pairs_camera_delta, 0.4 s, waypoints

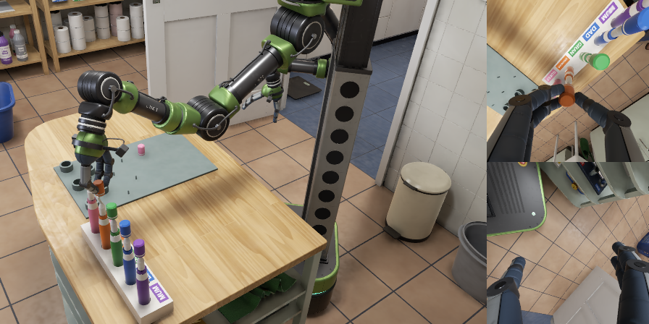R 73 -215 2070, -42 70 57, -90 -41 -16, 126, tips 0 -75 146, 12 74 147, -12 74 147. L -345 52 1136, -5 78 62, -27 59 -76, 13, tips 0 17 145, 12 -13 146, -12 -14 146. Base. Camera 1806, 6 -80 -59

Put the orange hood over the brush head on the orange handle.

R: position x=+0 y=+0 z=+0 rotation rx=+0.1 ry=+0.1 rz=-0.1 index index_x=+0 index_y=+0 index_z=+0 middle middle_x=+0 middle_y=+0 middle_z=+0 | L: position x=-1 y=+11 z=+8 rotation rx=+0.0 ry=+0.0 rz=+0.0 grip=-13 thumb thumb_x=+0 thumb_y=-14 thumb_z=-5 index index_x=+0 index_y=+11 index_z=-5 middle middle_x=+0 middle_y=+12 middle_z=-5 | base forward=+0 left=+0 turn_left=+0.0
